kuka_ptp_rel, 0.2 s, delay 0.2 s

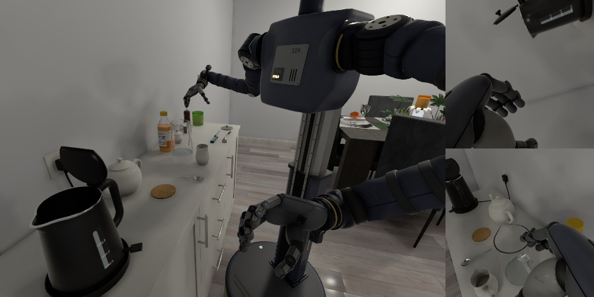R joints -49 35 77 90 113 -97 -23, 166 -555 290, 8 69 -72, 99 -11 1, 96, tips 15 -12 123, 21 106 124, 4 106 125, -13 107 122, -28 104 102. L joints 59 69 -123 116 -73 -71 66, 478 319 221, 90 42 -14, -44 86 -26, 46, tips 15 -16 124, 21 -78 125, 4 -77 125, -12 -78 122, -28 -80 109. Torso joints 890. Camera 660 476 498, -50 -77 -39, -85 53 2

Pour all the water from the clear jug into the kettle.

R: PTP_REL {A1 2.62, A2 2.00, A3 -4.00, A4 -6.08, A5 0.24, A6 -1.12, A7 -3.17}
R: GRIP(76.7)
R: SET_thumb({thumb_x 0.1, thumb_y 5.7, thumb_z 0.5})
R: SET_index({index_x -0.1, index_y -7.2, index_z 0.7})
R: SET_middle({middle_x 0.0, middle_y -5.7, middle_z 0.0})
R: SET_ring({ring_x 0.0, ring_y -5.8, ring_z 0.1})
R: SET_little({little_x 0.0, little_y -3.0, little_z 2.0})
L: GRIP(46.3)
